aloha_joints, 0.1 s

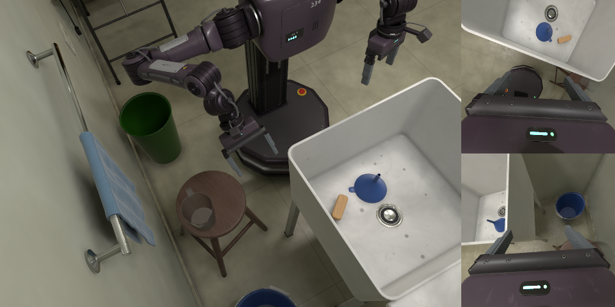R joints 125 103 -103 133 -72 -2 -55, 445 -345 890, 63 17 -76, 2 -98 -21, 110. L joints 165 26 -128 119 -50 47 -159, 405 76 988, 17 -10 -98, 28 -95 15, 110. Torso joints 532. Camera 864 -534 1823, -45 13 -88, 45 89 -10
[2.877, 0.453, -2.242, 2.084, -0.867, 0.818, -2.782, 1.00, 2.190, 1.793, -1.792, 2.323, -1.261, -0.037, -0.955, 1.00, 0.532]

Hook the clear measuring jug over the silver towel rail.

[2.878, 0.452, -2.243, 2.082, -0.868, 0.819, -2.783, 1.00, 2.174, 1.959, -1.763, 2.298, -1.283, -0.030, -1.088, 1.00, 0.532]
